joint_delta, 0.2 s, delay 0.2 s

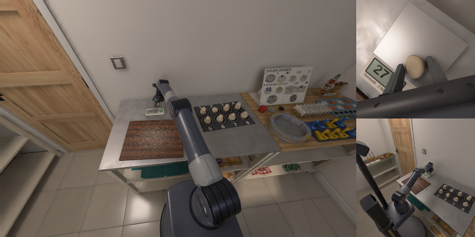R joints -10 81 15 15 67 -43, 795 179 50, 26 29 -92, 75 -66 0, 45. Torso joints 543. Base. Head -10 48. Camera 20 140 706, 66 -12 -75, -18 -98 0

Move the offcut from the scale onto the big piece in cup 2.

R500499501500500500497 B500500500
